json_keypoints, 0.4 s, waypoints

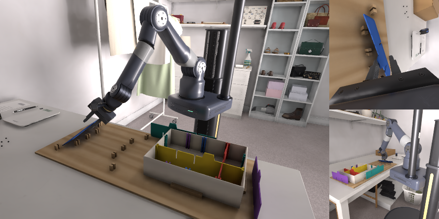R 612 -156 71, 39 -59 -71, 38 -60 71, 30. Base. Camera 955 624 452, -68 -64 -36, -69 72 4
{"arm": {"points": [565.3, -85.0, 155.4, 602.2, -141.3, 52.9, 621.3, -171.2, 88.5]}, "base": [0.0, 0.0, 0.000]}

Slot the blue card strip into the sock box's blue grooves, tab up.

{"arm": {"points": [565.4, -85.2, 155.3, 607.9, -150.4, 63.4, 615.6, -162.5, 77.8]}, "base": [-0.1, -0.1, 0.000]}
